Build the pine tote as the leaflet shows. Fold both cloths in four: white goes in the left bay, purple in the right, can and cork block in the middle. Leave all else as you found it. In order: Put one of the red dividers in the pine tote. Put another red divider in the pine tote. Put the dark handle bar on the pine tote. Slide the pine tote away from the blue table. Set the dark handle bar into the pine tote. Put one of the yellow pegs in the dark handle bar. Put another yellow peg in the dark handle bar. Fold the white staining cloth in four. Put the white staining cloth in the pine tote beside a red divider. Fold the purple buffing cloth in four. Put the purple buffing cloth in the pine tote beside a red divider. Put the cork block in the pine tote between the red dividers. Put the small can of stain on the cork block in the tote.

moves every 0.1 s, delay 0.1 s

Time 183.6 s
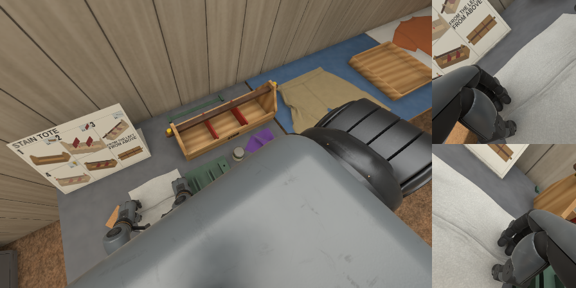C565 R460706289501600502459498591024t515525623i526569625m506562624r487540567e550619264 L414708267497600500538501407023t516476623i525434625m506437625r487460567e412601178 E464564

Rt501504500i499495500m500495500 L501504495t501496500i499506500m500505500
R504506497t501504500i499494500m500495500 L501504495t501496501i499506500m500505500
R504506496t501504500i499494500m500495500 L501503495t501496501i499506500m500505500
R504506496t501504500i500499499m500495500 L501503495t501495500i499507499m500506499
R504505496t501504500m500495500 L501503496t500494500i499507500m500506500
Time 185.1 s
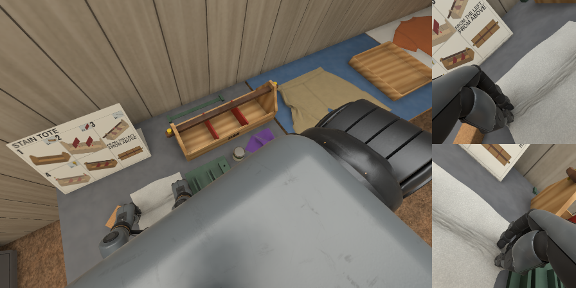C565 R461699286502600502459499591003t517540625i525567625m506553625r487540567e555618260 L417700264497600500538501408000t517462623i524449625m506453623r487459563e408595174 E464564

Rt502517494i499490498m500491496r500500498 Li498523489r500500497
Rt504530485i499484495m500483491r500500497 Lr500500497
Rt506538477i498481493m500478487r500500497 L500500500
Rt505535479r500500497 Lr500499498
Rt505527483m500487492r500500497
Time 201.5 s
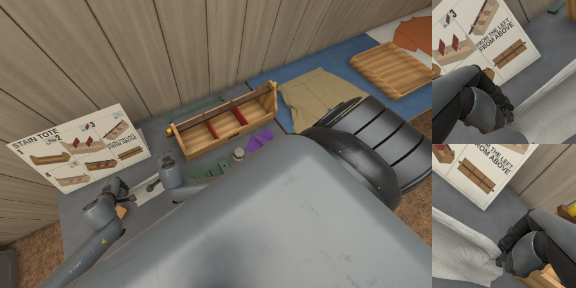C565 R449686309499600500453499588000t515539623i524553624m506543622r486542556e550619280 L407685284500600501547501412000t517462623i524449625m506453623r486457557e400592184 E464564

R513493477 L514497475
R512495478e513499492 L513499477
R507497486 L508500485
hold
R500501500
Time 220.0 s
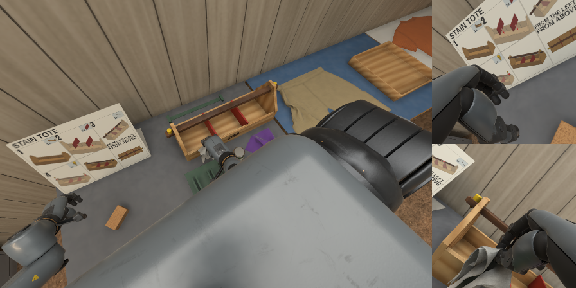C565 R491668329473587542454450573000t519542623i525558623m506550626r486543556e594596288 L376668266500600501562500421046t517485624i526421625m506422625r487460567e391568172 E464564

R494511510503500502500
R488521520506500504500
R485525525506499504500
R485525525506499504500
R485525524505500504500
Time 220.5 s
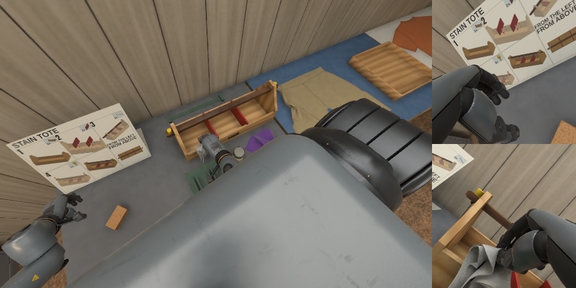C565 R485678338468581550457441568000t519542623i525558623m506550626r486543556e584603292 L376668266500600501562500421046t517485624i526421625m506422625r487460567e392568172 E464564

R486523523504500503500
R487520523503500501500
R488518522
R488518522
R488518522
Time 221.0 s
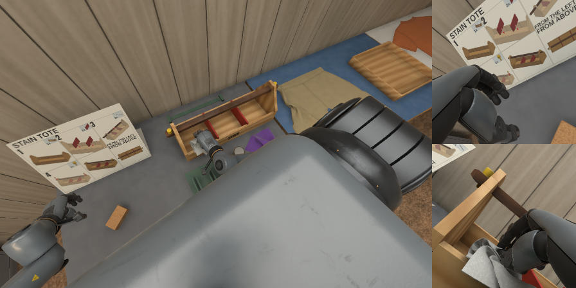C565 R478689351467578553458437566000t519542623i525558623m506550626r486543556e570609298 L376668267500600501562500421046t517485624i526421625m506422625r487460567e391568173 E464564

R489516521
R489515520
R490514519499500500500
R490512518
R491512517497500498500
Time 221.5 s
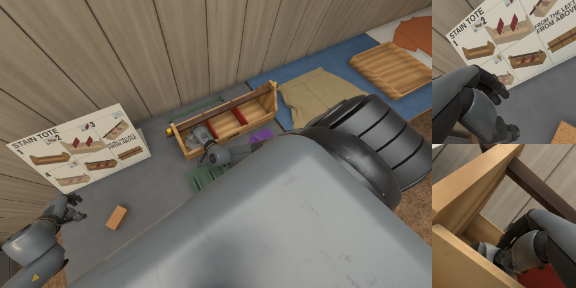C565 R472698362466578553458437566000t519542623i525558623m506550626r486543556e555611302 L376668266500600501562500421046t517485624i526421625m506422625r487460567e391568172 E464564

R493512514494500496500
R496507508
R499502503
hold
hold
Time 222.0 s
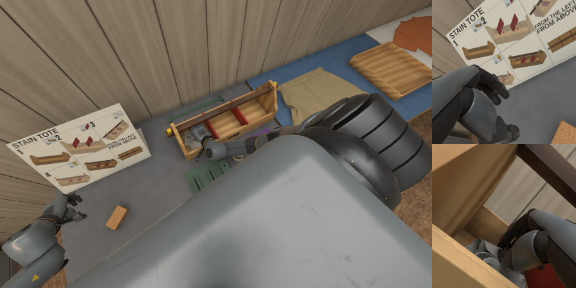C565 R470701366469582549456442569000t519542623i525558623m506550626r486543556e551611304 L376668266500600501562500421046t517485624i526421625m506422625r487460567e391568173 E464564

R503494493503500502500
R507488486505500503500
R511486481504500503500
R513484478
R515481474
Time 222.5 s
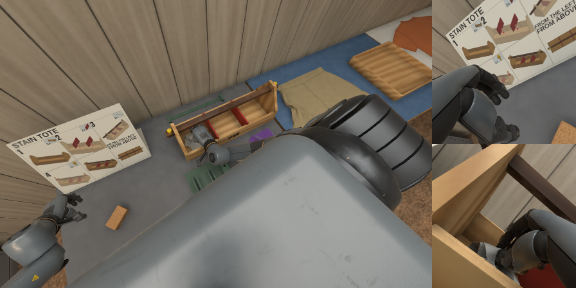C565 R474695358466578553458438566000t519542623i525558623m506550626r486543556e561611301 L376668266500600501562500421046t517485624i526421625m506422625r487460567e392568172 E464564

R515478472501500500500
R516476471
R516475470500500500500
R516473471497500498500
R515470472494500496500e533484489
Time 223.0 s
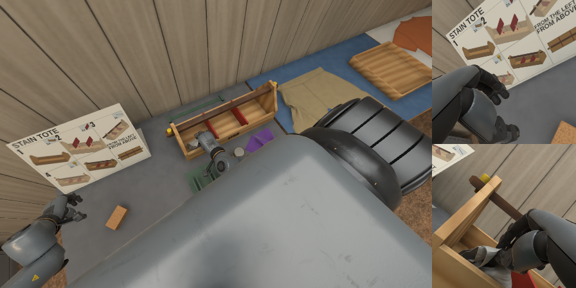C565 R483682343468579551457439567000t519542623i525558623m506550626r486543556e580606293 L376668266500600501562500421046t517485624i526421625m506422625r487460567e392568172 E464564

R513468473492500495500e531482490
R511468474491501494500e527483489
R506469475489501493500e522486489
R502470475487501492500e516489492
R498472475485500490500e509493496
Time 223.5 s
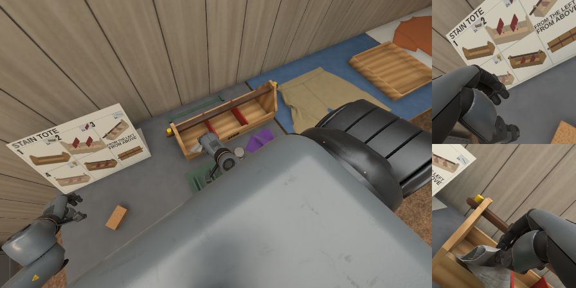C565 R487665328478591535452459577000t519543623i525558623m506550626r486543556e593597288 L376668266500600501562500421046t517485624i526421625m506422625r487460567e391568172 E464564

R496476477486500490500e503497500
R497486485491500494500
hold
hold
R500500500500500500500
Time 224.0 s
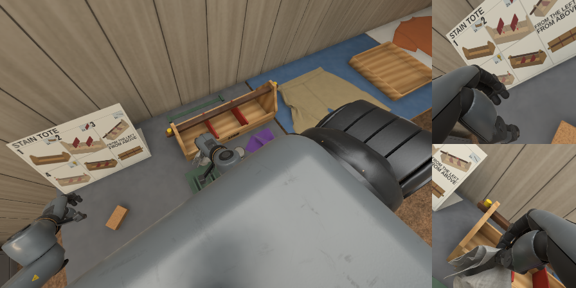C565 R487658321486597522448474582000t519543623i525558623m506550626r486543556e594596288 L376668266500600501562500421046t517485624i526421625m506422625r487460567e392568172 E464564

R500500500
hold
hold
hold
hold
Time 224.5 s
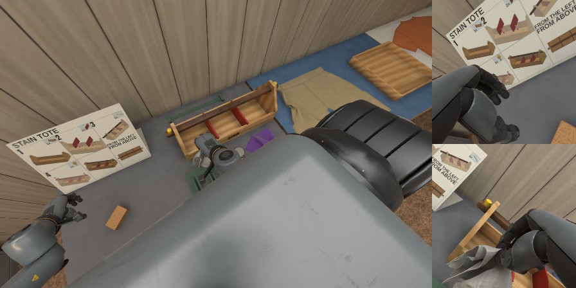C565 R487658321486597522448474582000t519543623i525558623m506550626r486543556e594596288 L376668266500600501562500421046t517485624i526421625m506422625r487460567e392568172 E464564

hold
hold
hold
hold
hold
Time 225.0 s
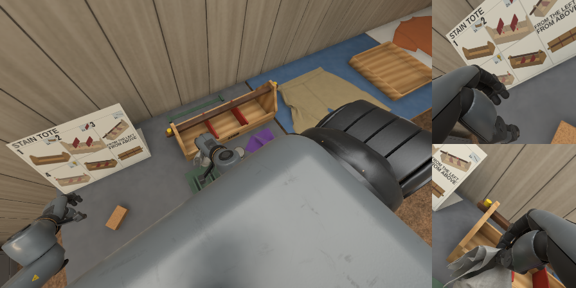C565 R487658321486597522448474582000t519543623i525558623m506550626r486543556e594596288 L376668266500600501562500421046t517485624i526421625m506422625r487460567e391568172 E464564

hold
hold
hold
hold
hold
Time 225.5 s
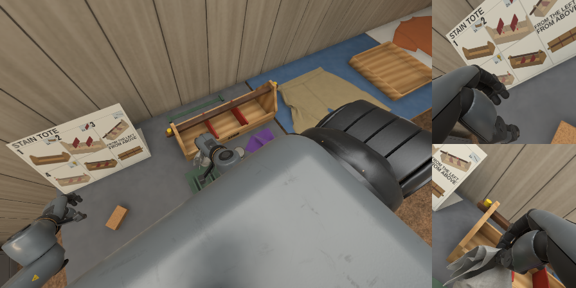C565 R487658321486597522448474582000t519543623i525558623m506550626r486543556e594596288 L376668266500600501562500421046t517485624i526421625m506422625r487460567e391568172 E464564

hold
hold
hold
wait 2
R485503487496497497500
R469506474492493494500
